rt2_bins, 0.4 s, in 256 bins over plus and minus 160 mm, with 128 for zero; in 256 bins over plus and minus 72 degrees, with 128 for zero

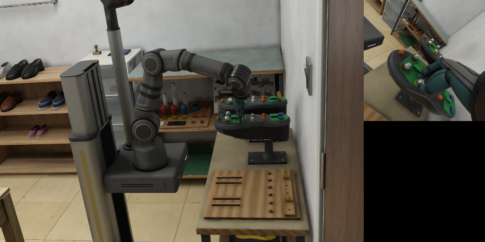R 421 3 189, 0 0 -100, 0 100 0, 13, tips 13 25 105, 21 51 106, 6 51 106. Base. Camera 515 -1448 790, -20 90 -38, 98 17 -11

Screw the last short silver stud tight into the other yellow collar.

0 127 128 128 128 128 98 255 130 142 123 127 121 126 127 126 125 128 128 128
